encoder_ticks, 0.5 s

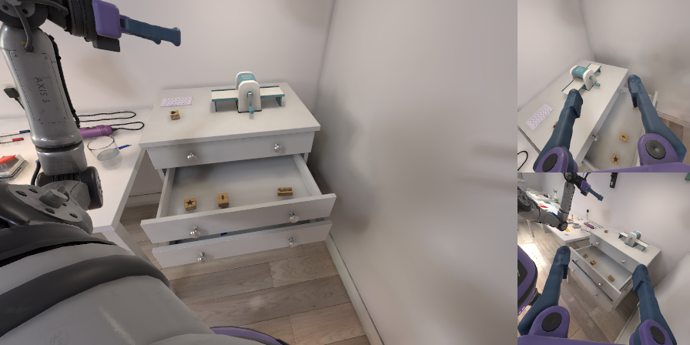R joints 44 31 -12 115 -72 74 -24, 437 -107 1113, 5 99 -15, 100 -6 -4, 100. L joints 21 54 47 120 -102 93 5, 414 505 1160, 93 -19 -32, -17 -98 10, 75. Torso joints 147. Camera 108 47 1242, 60 42 -68, 57 -82 0
2551,2403,1909,3353,1230,2886,1770,100,2288,2664,2583,3410,883,3109,2099,75,147

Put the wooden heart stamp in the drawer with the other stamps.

2550,2403,1909,3353,1230,2886,1770,100,2238,2696,2508,3353,686,3102,2202,75,147
